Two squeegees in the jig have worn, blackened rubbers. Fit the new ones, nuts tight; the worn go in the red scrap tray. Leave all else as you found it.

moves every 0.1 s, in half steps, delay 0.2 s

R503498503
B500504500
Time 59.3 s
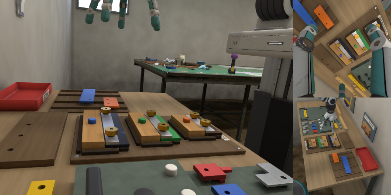C514 R488493388500600500522500403158t500410647i585472647m553573647r447573647l415472647e571384427

B499515500
R502498500 B498529500
B497541499
B497547499
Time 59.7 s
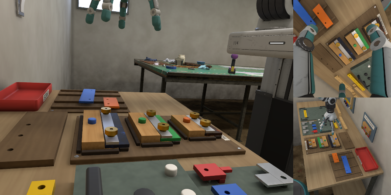C514 R490493384500600500522500403158t500410647i585472647m553573647r447573647l415472647e573384421

B497547500
B497541500
B498531499
B499517499
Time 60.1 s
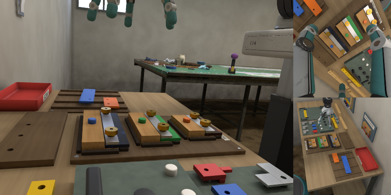C514 R496493363500600501522501403158t500410647i585472647m553573647r447573647l415472647e578384402

hold
hold
hold
hold
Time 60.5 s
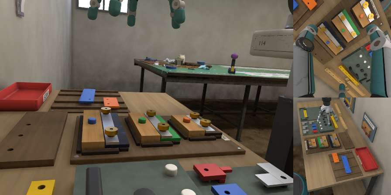C514 R497493361500600500522500402158t500410647i585472647m553573647r447573647l415472647e579384398

hold
hold
hold
hold
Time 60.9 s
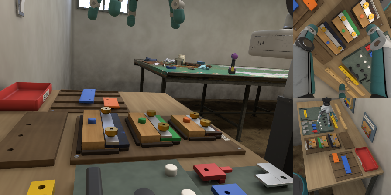C514 R497493360500600500522500402158t500410647i585472647m553573647r447573647l415472647e579384398

R501506506500524500500t500502500i498501500m499499500r501499500l502501500
R500516508500546500500t500505500i495502500m497496500r503496500l505502500
R500520510500556500500t500508500i492503500m495493500r505493500l508503500
R501518512500556500500t500510500i491503500m494492500r506492500l509503500
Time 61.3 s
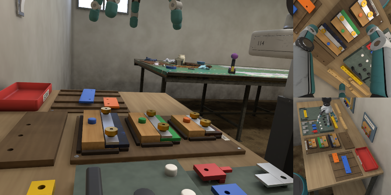C514 R497494360500600500510500401158t500411647i584473647m552572647r448572647l416473647e579384398

R501518512500556500500t500510500i490503500m494492500r506492500l510503500
R498518511500556500500t500508500i490503500m494492500r506492500l510503500
R498518511500556502500t500506500i490503500m494491500r506491500l510503500
R500518510500556502500t500505500i490503500m494491500r506491500l510503500
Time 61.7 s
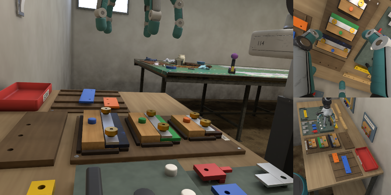C514 R496499363501600500464501407135t500425647i571477647m544561647r456561647l429477647e577385398

R500518510498556500500t500506500i490503500m494491500r506491500l510503500
R500518510498556500500t500507500i490503500m494491500r506491500l510503500
R500518510500556500500t500508500i489503500m493491500r507491500l511503500
R500518510500556500500t500508500i489504500m493491500r507491500l511504500
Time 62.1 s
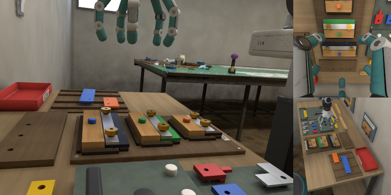C514 R496503364500600500432500427116t500431647i561480647m538552647r462552647l439480647e576386398

R498518511500556500500t500508500i489504500m493491500r507491500l511504500
R499518513500556500500t500508500i489504500m493491500r507491500l511504500
R501518512500556500500t500508500i489504500m493490500r507490500l511504500
R500518510500556500500t500509500i489504500m493490500r507490500l511504500
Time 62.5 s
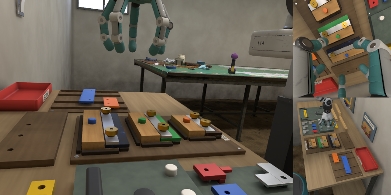C514 R495508366500600500408500461091t500441647i548484647m530541647r470541647l452484647e574387398

R500518510500556502500t500510500i489504500m493490500r507490500l511504500
R500518510500556502500t500511500i489503500m493490500r507490500l511503500
R500518510498556500500t500511499i488503499m493490499r507491499l511503499
R500518510498556500500t500511499i494502499m496495499r504495499l506502499
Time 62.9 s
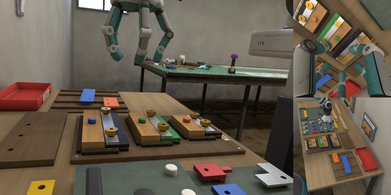C514 R495513368500600501400500508062t500454647i534489647m521528647r479528647l466489647e571389397

R500518510500556500500t500511500i495502500m497496500r503496500l505502500
R500518510500556500500t500512500l503501500
R498518511500556500500t500501500i496501499m498497499r502497499l503501499
R499518513500556500500t500504498i490503496m494492496r506492496l510503496
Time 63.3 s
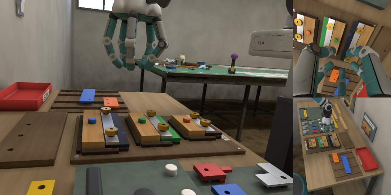C514 R495516369500600500410500543044t500466647i527491647m516523647r483523647l473491647e570390398

R500518510500556500500t500502500i500500499m500500499r500500499l501500500
R500518510500556500500t500503499i498501499m499498499r501498499l502500499
R500518510500558502500t500506498i494502497m496495497r504495497l506502497
R500518510500558502500t500511495i486504493m491488493r509488493l514505493
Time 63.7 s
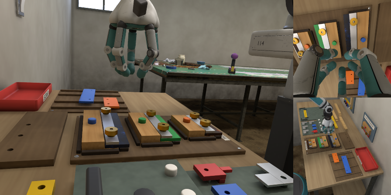C514 R494521371501600500440500580035t500471646i522493645m514519645r486519645l478493645e567392397

R500518510500556500500t500510496i486504493m492489493r508488493l514505493
R498518511498556500500t500495503i509497504m506508504r494508504l491497504
R498518511498556500500t500492504i512496506m507510506r493510506l488496506
R500518510500556500500t500494504i514496506m508511506r492511506l487496506
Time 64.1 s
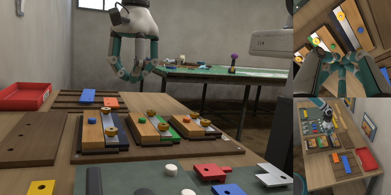C514 R494526373500600500479500598015t500480643i512496640m508511640r492511640l488496641e565394398

R500518510500556500500
R498518511500556500500l497499501
R499518513500556500500
R498518511500556502500
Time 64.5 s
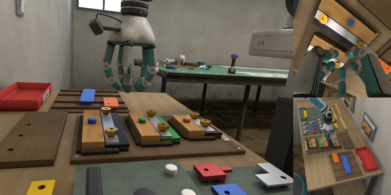C514 R494530375500600500516500599036t500473647i525492646m515521646r485521646l476492646e563395398

R498518511500556500500
R496516511500556500500
R493514512500556500500
R491514513500556500500
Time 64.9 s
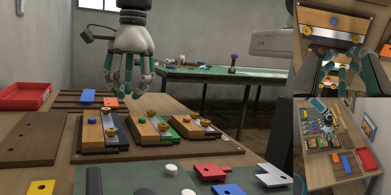C514 R493534377500600500559500581037t500473647i525492646m516521646r484521646l475492646e560398398

R491514513500554500500
R490512511500548502500
R496506507500528502500
hold
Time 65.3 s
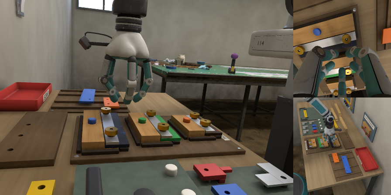C514 R490538379500600500586500551037t500473647i525492646m516521646r484521646l475492646e557400398

hold
R500496502500500500500
R500498502
R499498502
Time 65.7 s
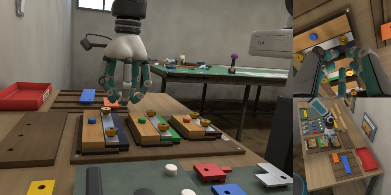C514 R490538379500600500588500548037t500473647i525492646m516521646r484521646l475492646e557400398

R489500505
R475500508
R467502510
R465502508
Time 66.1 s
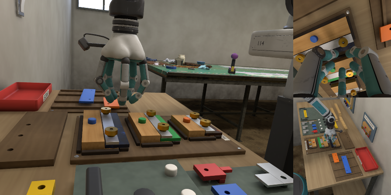C514 R488538380500600500588500548037t500473647i525492646m516521646r484521646l475492646e556401398

R469508507
R475516508
R485526506
R497532503
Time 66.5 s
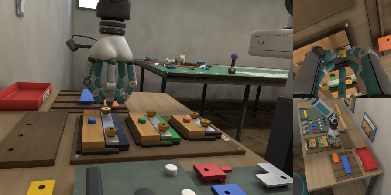C514 R481540381500600500588500548037t500473647i525492646m516521646r484521646l475492646e552405399

R500530502
R502524501
R502512501
hold
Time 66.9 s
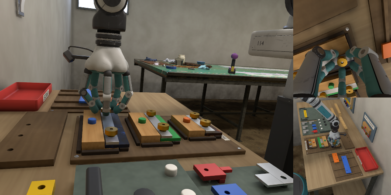C514 R479546381500600500588500548037t500474646i526492646m516521646r484521646l475492646e549410399

Rt500498501
hold
Rt500497501i500499501
R505500503
R505494503
R502494501t500497501i500500501
Rt500499500
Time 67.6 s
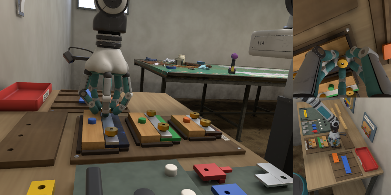C514 R479546381499600500588500548037t500473646i525491646m516521646r484521646l475492646e549410399

Rt500501500
Rt500503499i497501499m500499500r501499500l501501500
Rt500506500i494502499m497496500r503496500l505502500
Rt500508500m495494500r505494500l508503500
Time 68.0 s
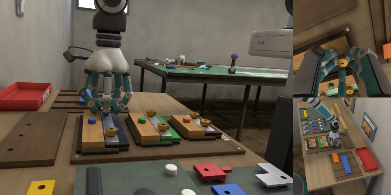C514 R479546381500600500588500548038t500472647i525491647m516521646r484521646l475492646e549410399

Rt500510500i495502500m494492500r506492500l507502500
Rt500505500i496502500m497496500r503496500
Rt500504500i496502500m500499500r503496500l504501500
Rt500501499i499500499m499498499r501498499l501500499
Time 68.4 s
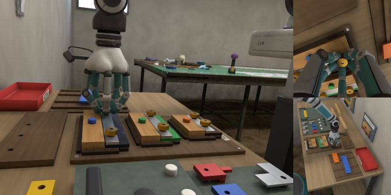C514 R479546381500600500588500548022t500482647i520493647m512516647r489516647l482494647e549410399

Rt500506497i493502497m494492496r505493496l508503496
Rt500510494i487504492m490486491r509487491l514505492
Rt500513493i483506490m488484489r511484489l518506490
R500498502498492500500l517506490
R500496502498456500500i485505491
R501496504500418500500i485504491l515507490
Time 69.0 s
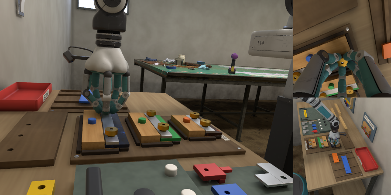C514 R479546381500600500588500548019t500483646i517495646m511514646r490514646l484494646e549410399

R503496503500398500500r512486489
R502498501500394500500
R502498501500394500500
R500496502500394500500
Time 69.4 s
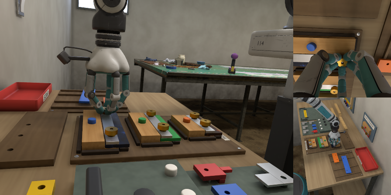C514 R479546381500600500545500590018t500484646i517495646m511514646r490514646l484494646e549410399

R500496502498394500500
R500496502498394500500
R500496502500394500500i485503491m487486489l515508490
R500498502500392500500
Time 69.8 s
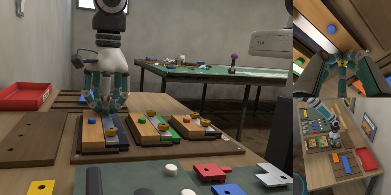C514 R479546381500600500468500595018t500484646i517495645m511514646r490514646l484494646e549410399

R500498502500394500500
R500496502498394500500
R500496502498394500500
R500498502500394500500
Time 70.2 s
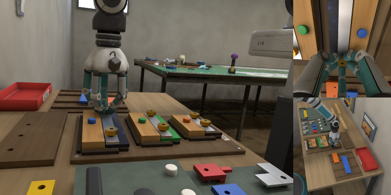C514 R479546381500600500410500543018t500484646i516495645m511514646r490514646l484494646e549410399

R502498501500394502500
R502496500500394500500
R500498500500394500500
R500498502500394500500i485502492l515509490
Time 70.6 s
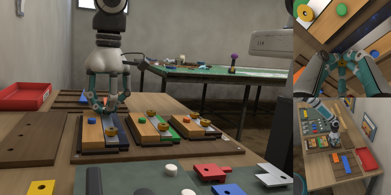C514 R480546381500600500406500466018t500484646i517495645m511514646r490514646l484494646e549410399

R500496502500394500500
R500498502500394500500
R502498501500394500500
R502496501500394500500
